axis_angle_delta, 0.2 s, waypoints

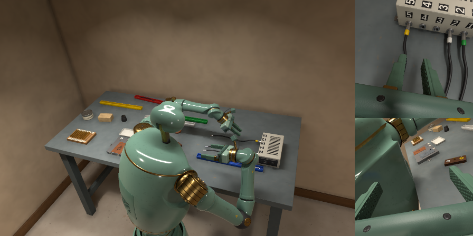R 341 -48 200, -51 85 -13, 85 47 -25, 110. L 652 67 97, 50 -53 -69, -79 -60 -12, 25. Base. Camera -281 -935 1196, 38 72 -58, 85 -52 -10

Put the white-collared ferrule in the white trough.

right position: 0.0 0.0 0.0
left position: -1.2 -9.6 -2.0; rotation: -0.63 0.75 -0.18 5.4
base: 0.0 0.0 0.0
